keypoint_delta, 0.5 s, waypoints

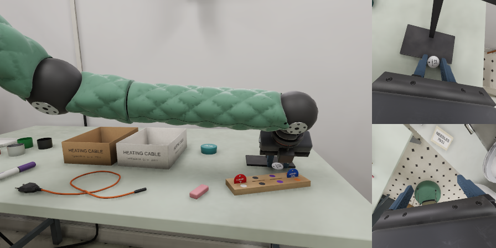R 263 10 150, 0 100 0, 66 0 -75, 110. L 246 236 599, 13 77 63, 98 0 -21, 32. Camera 253, -1 20 98, 100 3 0

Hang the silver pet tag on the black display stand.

R500500500500500500500500500 L500501500495500502506500499
